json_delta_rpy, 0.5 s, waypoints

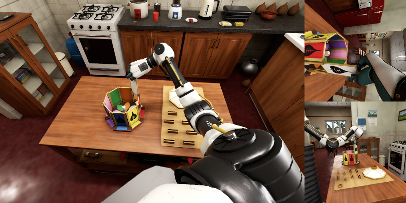R 588 -290 1061, 68 18 -71, -16 98 9, 0, tips 14 37 124, 23 52 125, 6 53 125, -10 43 56, -22 41 51. Base. Head -35 50. Camera 55 -49 1542, 52 -37 -77, -58 -82 0

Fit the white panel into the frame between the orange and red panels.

{"arm": {"position": {"x": 0.1, "y": 0.6, "z": -89.0}, "rotation": {"roll": 0.1, "pitch": 0.0, "yaw": 0.0}, "thumb": {"thumb_x": 2.3, "thumb_y": 15.8, "thumb_z": -5.7}, "index": {"index_x": -1.9, "index_y": -7.6, "index_z": -3.1}, "middle": {"middle_x": -0.9, "middle_y": -8.5, "middle_z": -4.2}, "ring": {"ring_x": -0.1, "ring_y": 0.3, "ring_z": -0.2}, "little": {"little_x": 0.7, "little_y": -0.8, "little_z": 0.5}}, "base": {"forward": -0.1, "left": 0.0, "turn_left": 0.0}}
